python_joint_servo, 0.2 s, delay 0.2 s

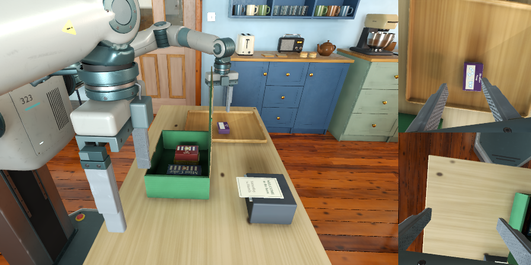R joints 120 56 -94 115 114 -102 60, 491 -310 236, 0 0 -100, 0 100 0, 128. L joints 112 43 -111 88 106 -85 -31, 660 314 109, 0 0 -100, 95 31 0, 66. Torso joints 545. Base. Camera 615 -571 497, -4 87 -50, 100 5 1
right.servo_j([2.098, 0.984, -1.635, 2.001, 1.994, -1.786, 1.054])
right.gripper.move(0.128)
left.servo_j([1.948, 0.758, -1.941, 1.537, 1.848, -1.480, -0.540])
left.gripper.move(0.066)
torso.move(0.545)
base.move(0.000, 0.000, 0.000)

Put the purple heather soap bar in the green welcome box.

right.servo_j([2.099, 0.985, -1.634, 2.002, 1.995, -1.786, 1.055])
left.servo_j([1.864, 0.733, -1.929, 1.489, 1.791, -1.432, -0.761])
